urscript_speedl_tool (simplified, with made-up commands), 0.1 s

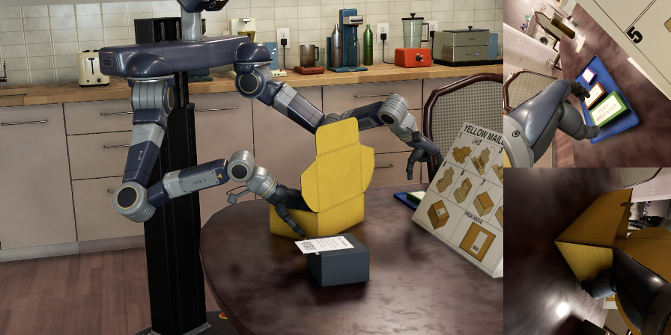R 111 596 1693, 43 74 -51, 66 13 74, 5, tips 12 36 123, 21 56 124, 4 56 124, -12 56 121, -28 57 109. L 479 526 1961, -6 97 24, -97 0 -24, 63, tips 15 -8 124, 24 -86 125, 6 -86 125, -10 -40 66, -22 -39 60. Base. Camera 1368, -1 24 97, 100 4 0

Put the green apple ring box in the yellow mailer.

right: speedl(in_tool([0.000, 0.000, 0.000, 0.00, 0.00, 0.00]), a=5)
right: rq_move(255)
right: set_thumb([0.000, 0.000, 0.000])
right: set_index([0.000, 0.000, 0.000])
right: set_middle([0.000, 0.000, 0.000])
right: set_ring([0.000, 0.000, 0.000])
right: set_little([0.000, 0.000, 0.000])
left: speedl(in_tool([0.000, 0.000, 0.000, 0.00, 0.00, 0.00]), a=5)
left: rq_move(88)
left: set_thumb([0.000, 0.000, 0.000])
left: set_index([0.000, 0.000, 0.000])
left: set_middle([0.000, 0.000, 0.000])
left: set_ring([0.000, 0.000, 0.000])
left: set_little([0.000, 0.000, 0.000])
set_base([0.000, 0.000, 0.00])
